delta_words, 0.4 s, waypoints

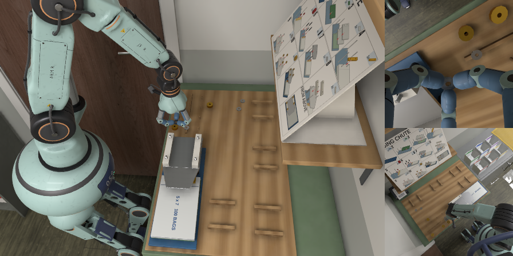R -109 834 741, 0 100 1, 91 -1 41, 13, tips 0 -15 133, 12 7 133, -13 8 133. Base. Camera 932, -5 76 65, 100 6 0

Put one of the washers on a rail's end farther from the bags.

R left 17 up 18 near 63 tipnear 1 cw 1 close 13t500503498i497498498m505497498 B500500500
